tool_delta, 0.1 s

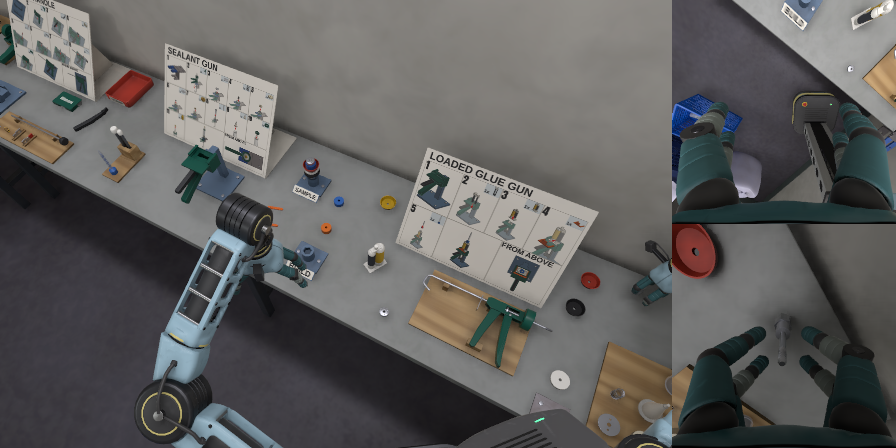R 749 1135 456, 0 100 -1, 91 0 42, 36, tips 19 -26 131, 19 26 131, -19 26 131, -19 -26 131. L -171 828 376, 0 100 0, 100 0 9, 112, tips 19 66 131, 19 -66 131, -19 -66 131, -19 66 131. Base. Camera 1180, -4 86 51, 100 5 0

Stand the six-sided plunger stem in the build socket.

R500500503500500500501t500500500i500500500m500500500r500500500 L500500500500500500500 B500500500
